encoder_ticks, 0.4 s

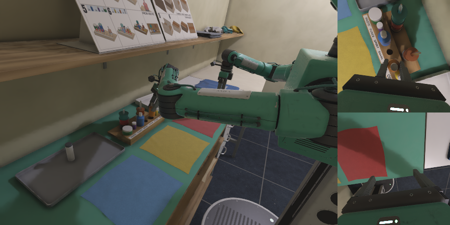R joints 42 69 -36 125 -99 105 -132, 446 -368 162, 0 0 -100, 0 -100 0, 110. L joints 78 5 -85 67 55 -101 -62, 702 17 99, 22 36 -91, 85 -53 0, 32. Torso joints 605. Base. Camera 237 743 546, 39 -79 -48, -86 -49 10
2527,2828,1634,3474,924,3245,544,110,2932,2100,1083,2811,2675,896,1340,32,605,0,0,2048

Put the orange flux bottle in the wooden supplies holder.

2527,2828,1634,3474,924,3244,544,110,2931,2091,1082,2790,2671,907,1330,28,605,0,0,2048
